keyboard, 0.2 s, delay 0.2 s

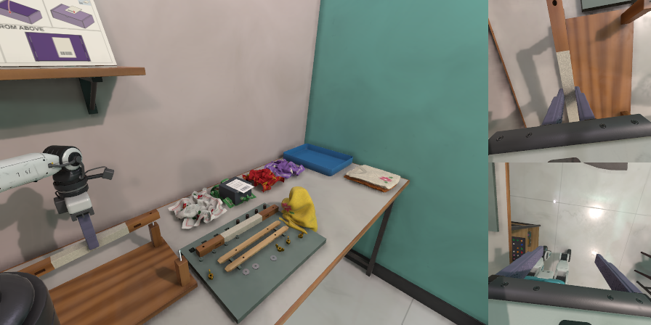R 356 199 27, 0 100 0, 66 0 -75, 128. L -439 473 502, 0 100 0, 66 0 -75, 26. Base. Head 49 24. Camera 615, 0 41 91, 100 0 0

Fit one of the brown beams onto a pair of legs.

L> a1 f5 s1 x25
